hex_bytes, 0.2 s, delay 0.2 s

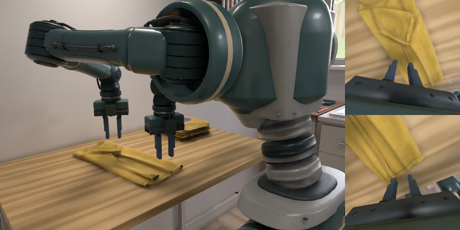R -29 307 778, -1 100 0, 90 1 44, 29. L -209 278 890, -1 100 1, 99 1 13, 29. Base. Camera 1186, -1 23 97, 100 2 0

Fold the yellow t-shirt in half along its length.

81187B7F280B832673BC67518268028098408C4BD9800800800
